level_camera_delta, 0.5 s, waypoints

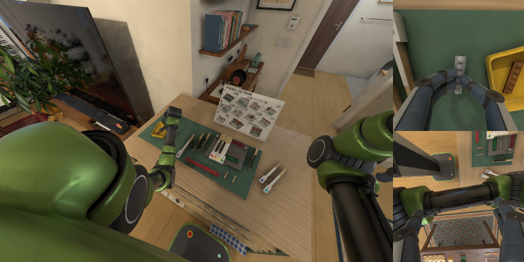R 297 216 22, 0 100 0, 50 0 87, 126, tips 0 -75 146, 12 74 147, -12 74 147. L -177 718 609, 4 100 -3, -81 5 58, 3, tips 0 10 145, 12 -11 147, -12 -11 147. Base. Head 30 48. Camera 1663, 0 75 67, 100 0 0

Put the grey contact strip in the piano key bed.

R500500500 L569452469499529500497t500487494i500511495m500511495 B500500500
